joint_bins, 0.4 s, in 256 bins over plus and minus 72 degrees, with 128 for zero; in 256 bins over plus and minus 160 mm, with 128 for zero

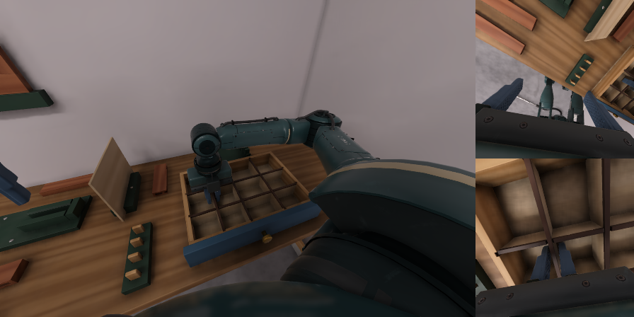R joints 78 52 -81 121 84 -93 86, 383 -188 41, 0 1 -100, -31 -95 -1, 16. L joints 120 40 -89 105 -62 103 -111, 387 149 271, 0 0 -100, 0 -100 0, 110. Torso joints 320. Base. Camera 96 -54 440, 61 -49 -62, -63 -78 0

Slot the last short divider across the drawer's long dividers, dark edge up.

138 127 137 128 142 117 129 112 128 128 128 128 128 128 128 255 128 128 128 128
